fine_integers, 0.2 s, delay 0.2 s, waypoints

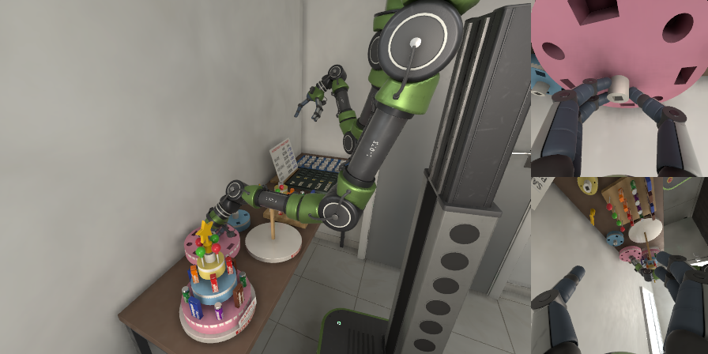R 409 -439 1262, 31 53 -79, -87 50 0, 100, tips 0 -59 146, 12 58 147, -12 58 147. L 647 136 924, 45 -21 -87, 42 91 0, 20, tips 0 19 144, 12 -19 146, -12 -18 146. Base. Camera 172 773 1514, 32 -85 -42, -94 -34 -5
40933,-43922,126212,-12672,21932,4387,9973,0,-5894,14574,1151,5789,14674,-1152,5789,14673,64686,13624,92393,5599,25670,-1545,2028,0,1896,14449,1152,-1921,14638,-1151,-1763,14622,0,0,0

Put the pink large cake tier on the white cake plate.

40960,-43952,126219,-12660,21933,4328,10013,0,-5955,14572,1152,5755,14697,-1151,5756,14697,64537,13539,104389,5612,25673,-1559,586,0,-204,13549,1152,-21,13938,-1151,-63,13922,-40,18,1
